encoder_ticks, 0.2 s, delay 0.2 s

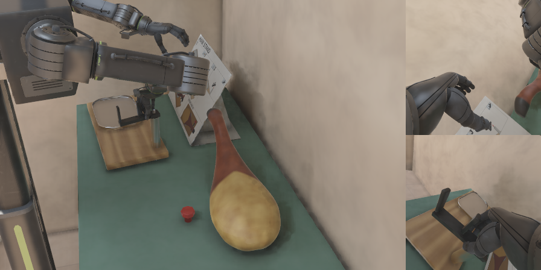R joints 75 9 -112 97 81 -32 -10, 327 135 165, -7 0 -100, -16 99 1, 22, tips 13 21 105, 18 56 105, 4 55 105, -11 58 102, -23 53 92. L joints 16 80 -35 132 25 -16 48, 465 202 350, 46 -34 -82, -67 48 -57, 66, tips 13 0 105, 18 -78 105, 3 -78 105, -10 -79 102, -24 -80 90. Torso joints 886. Base. Camera 53 -1176 909, 29 80 -53, 94 -35 -1
2898,2145,773,3154,2971,1689,1939,22,13,21,105,18,56,105,4,55,105,-11,58,102,-23,53,92,2228,2964,1651,3549,2334,1871,2598,66,13,0,105,18,-78,105,3,-78,105,-10,-79,102,-24,-80,90,886,0,0,2048

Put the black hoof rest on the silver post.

2962,2158,800,3207,3010,1660,1965,34,13,13,104,18,66,105,4,65,104,-11,67,102,-23,68,92,2227,2964,1652,3550,2332,1871,2599,66,13,0,105,18,-78,105,3,-79,105,-10,-79,102,-24,-80,89,886,0,0,2048
